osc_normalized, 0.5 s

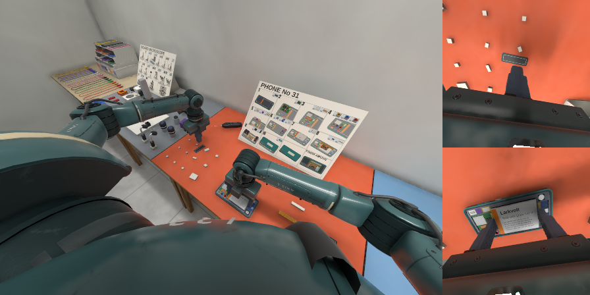R 348 94 25, 0 0 -100, -16 -99 0, 78. L 503 376 64, 0 0 -100, 96 -29 0, 0. Base. Head 28 47. Camera 100 38 559, 60 32 -73, 47 -88 0

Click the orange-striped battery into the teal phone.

[-0.003, 0.002, -0.031, -0.012, -0.007, 0.001, -0.37, 0.000, 0.000, 0.000, 0.000, 0.000, 0.000, 1.00, 0.000, 0.000, 0.000, 0.000, 0.000]
